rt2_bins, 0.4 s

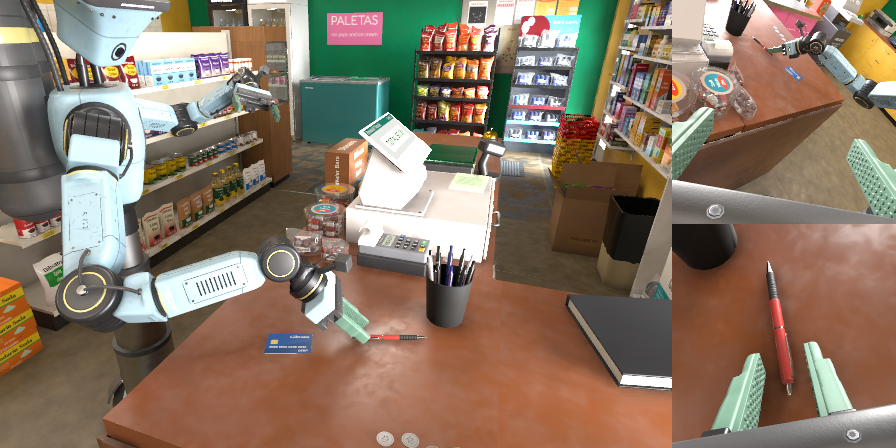R 410 -614 947, 63 -29 -72, -42 -91 0, 34. L 432 99 1233, -9 -93 -35, -95 -3 30, 110. Camera 97 -1183 1450, 38 83 -41, 91 -42 0

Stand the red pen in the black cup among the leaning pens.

0 129 129 122 128 128 128 177 128 128 128 128 128 128 0
